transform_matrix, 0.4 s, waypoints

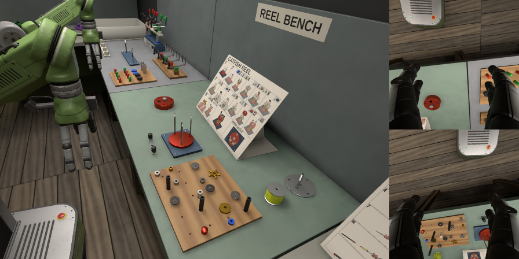R 448 -274 199, 0 0 -100, 0 100 0, 126, tips 18 -74 147, 18 74 147, -18 74 147, -18 -74 147. L 445 372 199, 0 0 -100, -1 100 0, 126, tips 18 74 147, 18 -74 147, -18 -74 147, -18 74 147. Base. Camera 574 -789 588, 26 78 -57, 96 -28 6
right matrix: -1.000 0.000 -0.002 0.448 0.000 1.000 0.000 -0.274 0.002 0.000 -1.000 0.199; gripper: 0.126; thumb: 0.018 -0.074 0.147; index: 0.018 0.074 0.147; middle: -0.018 0.074 0.147; ring: -0.018 -0.074 0.147
left matrix: -1.000 -0.012 0.004 0.445 -0.012 1.000 -0.002 0.372 -0.004 -0.002 -1.000 0.199; gripper: 0.126; thumb: 0.018 0.074 0.147; index: 0.018 -0.074 0.147; middle: -0.018 -0.074 0.147; ring: -0.018 0.074 0.147
base: 0.000 0.000 0.000

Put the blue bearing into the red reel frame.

right matrix: -1.000 -0.004 0.003 0.445 -0.004 1.000 -0.002 -0.272 -0.003 -0.002 -1.000 0.201
left matrix: -1.000 -0.012 0.006 0.442 -0.012 1.000 -0.003 0.374 -0.006 -0.003 -1.000 0.200
base: 0.027 -0.011 0.007
